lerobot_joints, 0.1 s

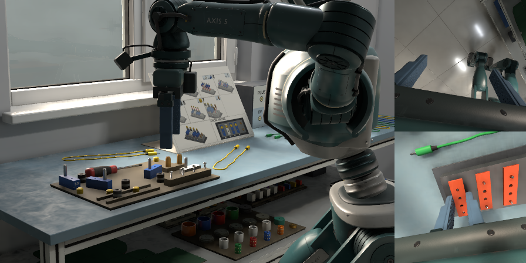R joints 98 125 -96 57 -94 88 -28, -17 -779 61, 0 0 -100, -64 -77 0, 21. L joints -5 115 21 114 119 -92 30, 347 370 259, 0 0 -100, 0 -100 0, 110. Torso joints 302. Base. Camera 223 1364 475, 7 -98 -21, -100 -8 1
{"right_j1.pos": 98.4, "right_j2.pos": 125.3, "right_j3.pos": -96.1, "right_j4.pos": 56.9, "right_j5.pos": -94.3, "right_j6.pos": 87.9, "right_j7.pos": -28.5, "right_grip.pos": 19, "left_j1.pos": -4.8, "left_j2.pos": 115.4, "left_j3.pos": 20.5, "left_j4.pos": 114.0, "left_j5.pos": 119.2, "left_j6.pos": -92.5, "left_j7.pos": 30.4, "left_grip.pos": 100, "t1.pos": 301.8, "forward.pos": 0.0, "left.pos": 0.0, "turn_left.pos": 0.0}

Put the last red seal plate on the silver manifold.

{"right_j1.pos": 97.9, "right_j2.pos": 125.4, "right_j3.pos": -95.4, "right_j4.pos": 57.2, "right_j5.pos": -94.2, "right_j6.pos": 88.2, "right_j7.pos": -28.4, "right_grip.pos": 0, "left_j1.pos": -4.8, "left_j2.pos": 115.4, "left_j3.pos": 20.5, "left_j4.pos": 114.0, "left_j5.pos": 119.2, "left_j6.pos": -92.5, "left_j7.pos": 30.4, "left_grip.pos": 100, "t1.pos": 301.7, "forward.pos": 0.0, "left.pos": 0.0, "turn_left.pos": 0.0}
